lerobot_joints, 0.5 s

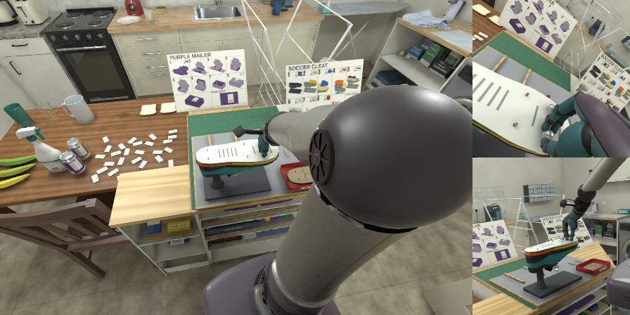R joints 18 3 -1 125 -2 15 4, 454 -114 230, 0 1 -100, 94 -34 0, 9, tips 15 35 124, 24 57 126, 6 61 125, -10 43 56, -22 42 51. Torso joints 768. Base. Camera 15 129 770, 62 -20 -76, -31 -95 0
{"j1.pos": 17.6, "j2.pos": 3.1, "j3.pos": -0.5, "j4.pos": 124.8, "j5.pos": -2.2, "j6.pos": 15.0, "j7.pos": 3.7, "grip.pos": 10, "thumb_x.pos": 15.1, "thumb_y.pos": 34.9, "thumb_z.pos": 124.0, "index_x.pos": 24.0, "index_y.pos": 56.9, "index_z.pos": 125.6, "middle_x.pos": 6.4, "middle_y.pos": 61.4, "middle_z.pos": 125.5, "ring_x.pos": -10.0, "ring_y.pos": 43.2, "ring_z.pos": 56.0, "little_x.pos": -21.9, "little_y.pos": 41.7, "little_z.pos": 50.9, "t1.pos": 767.8, "forward.pos": 0.0, "left.pos": 0.0, "turn_left.pos": 0.0}

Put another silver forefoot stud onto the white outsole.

{"j1.pos": -17.2, "j2.pos": 6.5, "j3.pos": -25.3, "j4.pos": 121.7, "j5.pos": -44.1, "j6.pos": 31.9, "j7.pos": 77.3, "grip.pos": 0, "thumb_x.pos": 15.9, "thumb_y.pos": 43.8, "thumb_z.pos": 121.4, "index_x.pos": 23.0, "index_y.pos": 53.1, "index_z.pos": 124.5, "middle_x.pos": 5.8, "middle_y.pos": 53.8, "middle_z.pos": 122.6, "ring_x.pos": -10.2, "ring_y.pos": 42.7, "ring_z.pos": 55.6, "little_x.pos": -21.3, "little_y.pos": 40.9, "little_z.pos": 51.5, "t1.pos": 767.3, "forward.pos": 0.0, "left.pos": 0.2, "turn_left.pos": 0.0}
